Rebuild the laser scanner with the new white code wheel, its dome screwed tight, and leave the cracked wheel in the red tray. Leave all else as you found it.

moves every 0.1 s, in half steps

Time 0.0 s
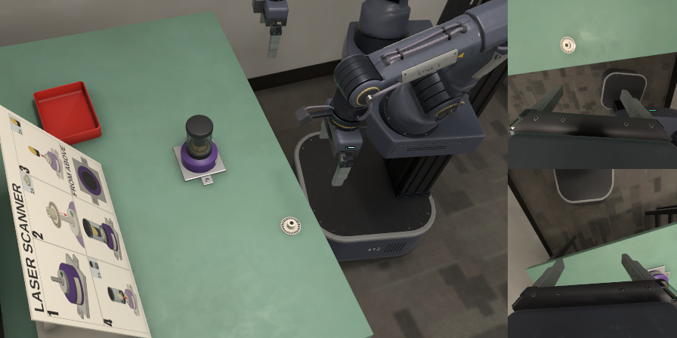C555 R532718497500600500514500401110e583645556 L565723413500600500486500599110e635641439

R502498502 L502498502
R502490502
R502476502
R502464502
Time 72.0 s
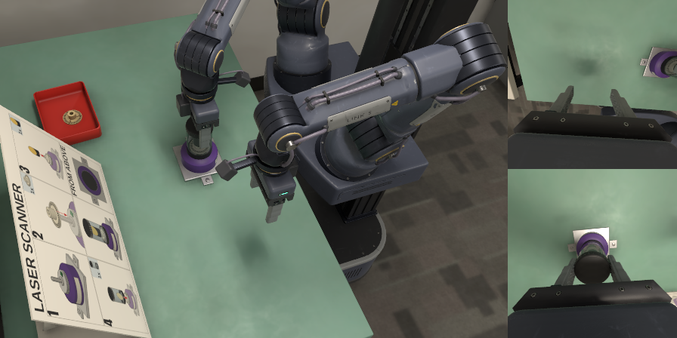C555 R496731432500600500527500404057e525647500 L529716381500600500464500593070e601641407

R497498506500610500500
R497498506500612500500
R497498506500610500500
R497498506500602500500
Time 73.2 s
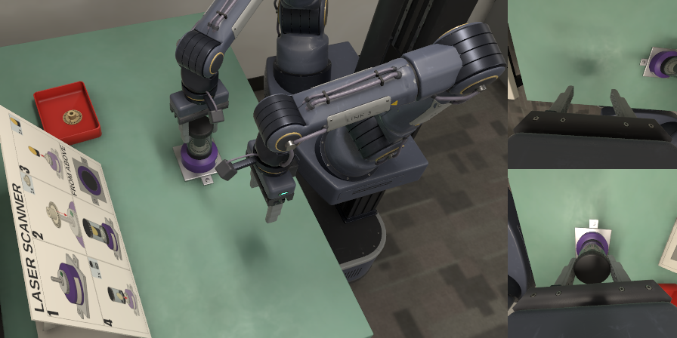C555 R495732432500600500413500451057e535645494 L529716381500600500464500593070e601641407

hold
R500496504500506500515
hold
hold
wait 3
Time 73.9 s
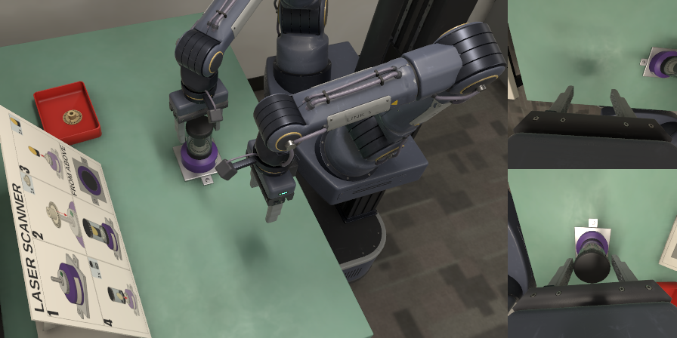C555 R495731432500600500412500452072e535645494 L529716382499600500464500593070e601641407

hold
R502500502500502500500
hold
hold
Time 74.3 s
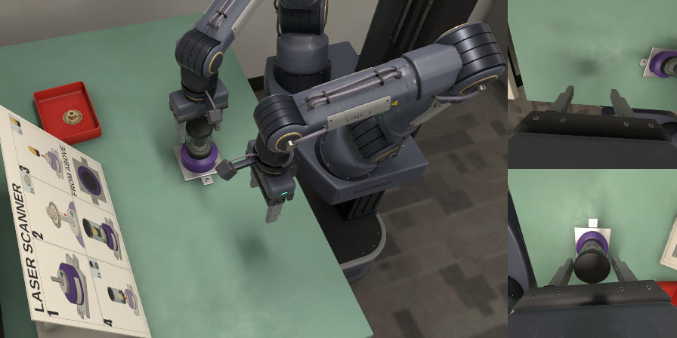C555 R495731432500600500412500453072e535645494 L529716381500600500464500593070e601641407

R500496502500500500538
R500486502
R502470504
R501442506
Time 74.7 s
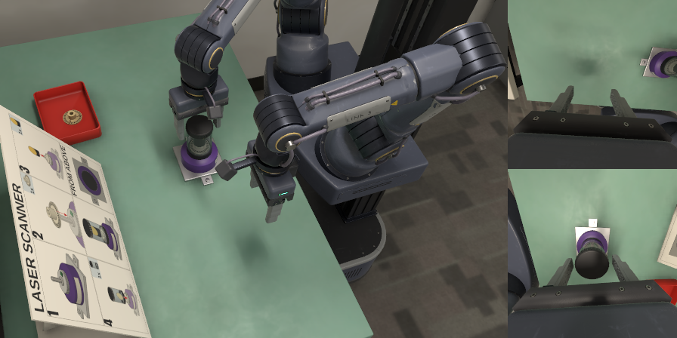C555 R495728433500600500412500453082e536645495 L529716381500600500464500593070e601641407

R502422514
R508420541
R514436572
R516448588
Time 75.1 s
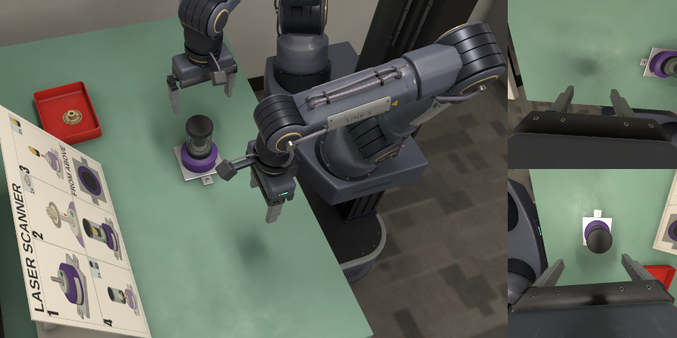C555 R497713442500600500412500453110e538641505 L529716381500600500464500593070e601641407

R517460586
R513472566
R509482543
R506492521
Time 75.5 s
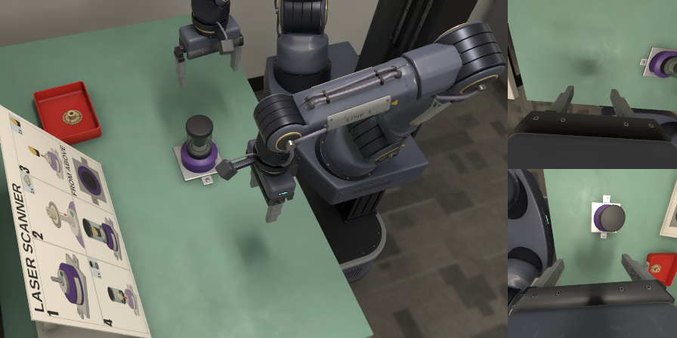C555 R499708454500600500412500453110e541637518 L529716382500600500464500593070e601641407

hold
hold
hold
hold
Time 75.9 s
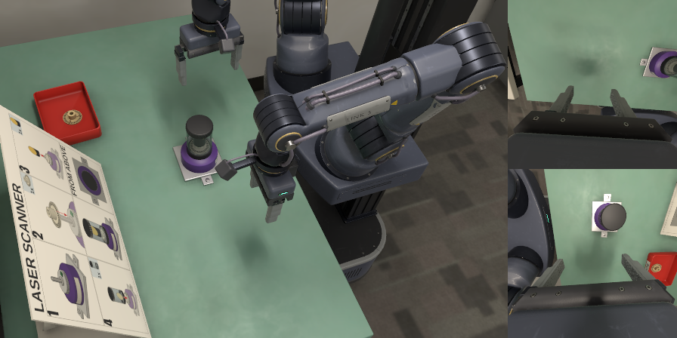C555 R499708454500600500412500453110e541637519 L528716381500600500464500593070e601641406

hold
hold
hold
hold
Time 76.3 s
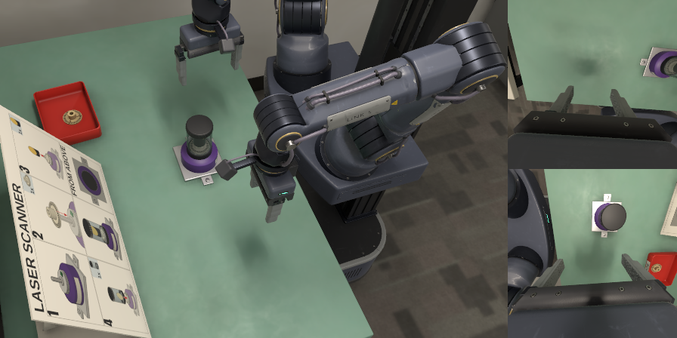C555 R499708454500600500412500453110e541637519 L529716381500600500464500593070e601641407

done
